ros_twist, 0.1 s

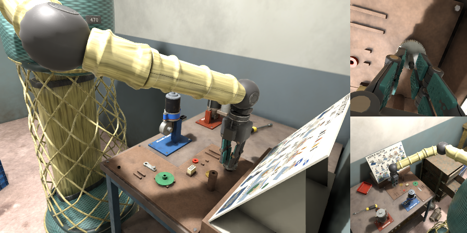R 766 125 54, -1 0 -100, 100 -4 -1, 19. Base. Camera 1003 -466 490, -57 69 -43, 75 66 6

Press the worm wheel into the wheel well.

twist: {linear: {x: 0.002, y: 0.000, z: -0.006}, angular: {x: 0.00, y: 0.00, z: 0.00}}
gripper: {position: 0.019}
cmd_vel: {linear: {x: 0.000, y: 0.000}, angular: {z: 0.00}}
